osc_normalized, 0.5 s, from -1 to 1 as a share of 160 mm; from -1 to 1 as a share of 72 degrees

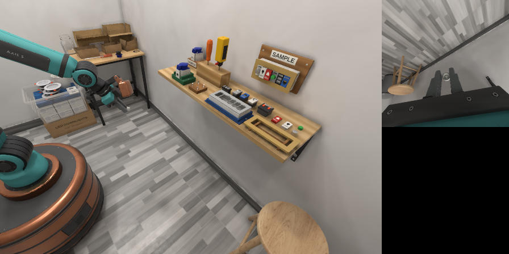R 594 -15 777, 47 2 -88, 10 99 7, 19. Base. Camera 610 -776 1290, 31 67 -67, 92 -39 4

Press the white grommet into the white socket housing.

[-0.120, 0.121, 0.591, -0.054, -0.143, 0.242, 0.99, 0.000, 0.000, 0.000]
